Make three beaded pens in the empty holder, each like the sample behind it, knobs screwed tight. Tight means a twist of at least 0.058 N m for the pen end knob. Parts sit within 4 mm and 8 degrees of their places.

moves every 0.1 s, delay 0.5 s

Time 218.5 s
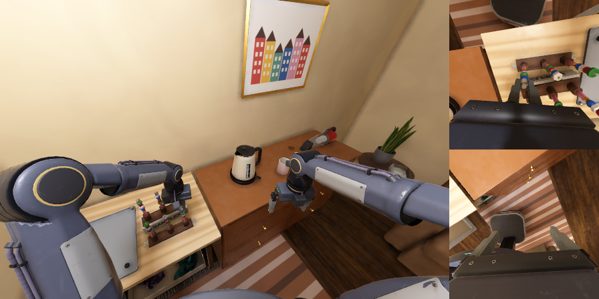C537 R558630329500600500600500504110e577542259 L451655348500600502400500492015e427550289

hold
L499501499
L499501499500500500510
hold
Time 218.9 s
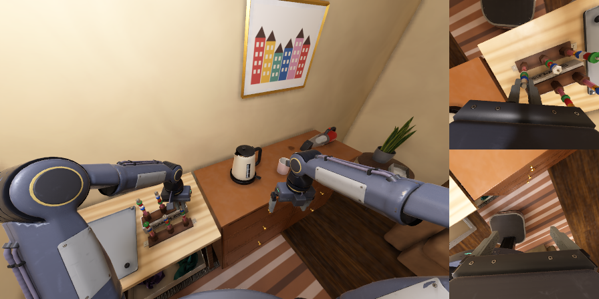C537 R558630329500600500600500504110e577542259 L451655348500600502400500498015e427550289

hold
hold
hold
hold
L500501499500491500500
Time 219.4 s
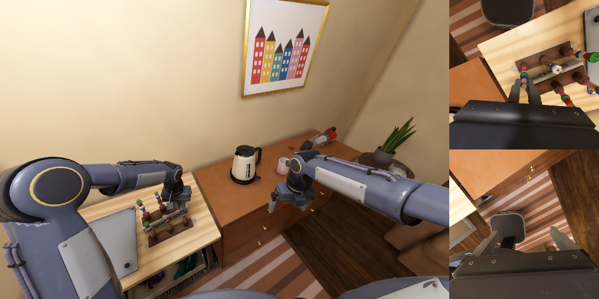C537 R558630329500600500600500504110e577542259 L451655348500600502400500498015e426550289

L500501499500471500500
L500501499500454499500
L500500499501448499500
L500500499501447499500
